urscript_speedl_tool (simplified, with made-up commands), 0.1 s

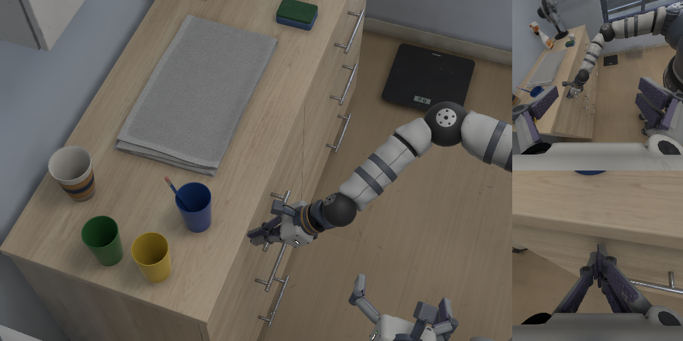R -44 1423 743, -73 68 9, 16 4 99, 0. L 187 1049 449, 13 48 87, 93 25 -28, 120. Camera 1570, -3 84 54, 100 3 0

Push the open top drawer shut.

right: speedl(in_tool([0.009, -0.002, 0.005, 0.00, 0.00, 0.00]), a=5)
right: rq_move(254)
left: speedl(in_tool([0.000, 0.000, 0.000, 0.00, 0.00, 0.00]), a=5)
left: rq_move(0)
